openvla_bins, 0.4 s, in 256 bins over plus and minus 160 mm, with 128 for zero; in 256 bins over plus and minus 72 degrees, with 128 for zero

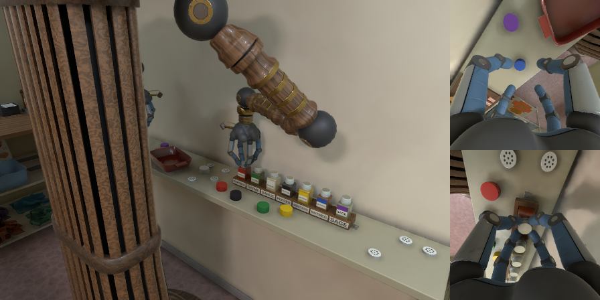R 85 49 1337, 0 92 39, 96 -11 26, 31, tips 0 -25 179, 25 0 179, 0 26 179, -26 -1 179. L -446 -151 1639, 0 92 39, 77 25 -59, 75, tips 0 47 179, 47 0 179, 0 -47 179, -47 0 179. Base. Camera 1531, 1 -92 -39

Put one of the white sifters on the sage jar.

106 103 146 128 128 128 72 128 117 128 140 128 128 128 139 128 117 128 128 128 128 128 128 128 128 98 128 128 128 128 128 128 128 128 128 128 128 128 128 128 128
